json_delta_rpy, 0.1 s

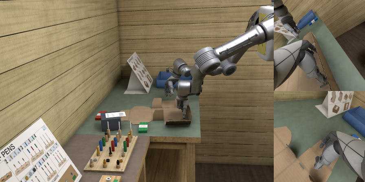R 665 -242 63, 8 34 -94, 48 -83 -27, 22, tips 15 24 122, 17 78 123, 7 47 80, -11 44 71. L 554 -29 14, 1 -1 -100, -14 99 -1, 72, tips 9 9 133, 16 -111 134, 6 -47 80, -11 -43 72. Base. Camera 500 1900 720, 17 -95 -27, -99 -16 -5

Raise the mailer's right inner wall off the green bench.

{"right": {"position": {"x": -10.0, "y": -21.8, "z": -9.6}, "rotation": {"roll": -0.9, "pitch": -0.2, "yaw": -0.8}}, "left": {"grip": 0.55}}
